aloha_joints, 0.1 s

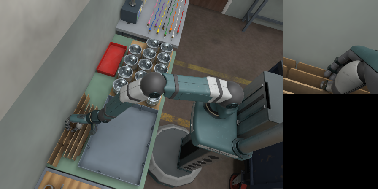R joints -18 75 78 -33 33, 740 247 70, 32 44 -84, 95 -15 29, 9, tips 16 36 124, 21 60 126, 4 60 126. Torso joints 767. Base. Camera 390 491 1069, 3 -51 -86, -96 -27 12
[-0.306, 1.304, 1.369, -0.582, 0.569, 0.10, 0.016, 0.036, 0.124, 0.021, 0.060, 0.126, 0.004, 0.060, 0.126, 0.767, 0.000, 0.000, 0.000]

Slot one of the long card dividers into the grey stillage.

[-0.305, 1.313, 1.363, -0.586, 0.568, 0.00, 0.015, 0.039, 0.125, 0.021, 0.054, 0.126, 0.004, 0.054, 0.126, 0.766, 0.000, 0.000, 0.000]
